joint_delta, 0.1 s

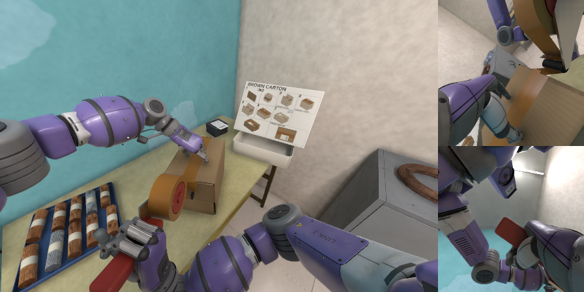R joints 55 8 -110 101 66 93 -29, 240 155 320, 43 75 50, 8 -58 81, 0, tips 17 48 119, 25 23 93, 6 36 75, -8 28 71. L joints 100 21 -101 63 136 -63 -103, 528 -9 207, 27 -20 -94, 58 82 -1, 47, tips 13 -4 124, 14 -88 125, 6 -44 74, -10 -41 65. Torso joints 528. Base. Camera 100 -16 579, 78 -15 -60, -19 -98 0

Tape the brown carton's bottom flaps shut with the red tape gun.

R521515515512514484511500t519519490i502494490m500498494r499501497 L493496500488501496491499t502499500i500500500m500500500r500500500 T499 B500500500
